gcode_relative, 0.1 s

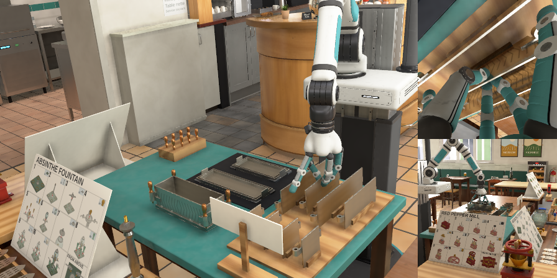R 507 129 919, 1 1 -100, 9 100 1, 0, tips 0 -8 146, 98 -32 141, 6 6 147, -5 6 149, -100 -33 140. Base. Camera 1520 599 1497, -70 -61 -37, -62 78 -9

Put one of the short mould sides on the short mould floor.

G91 G1 X-0.2 Y-0.2 Z20.5 A0.0 B0.0 C0.0 S0.0
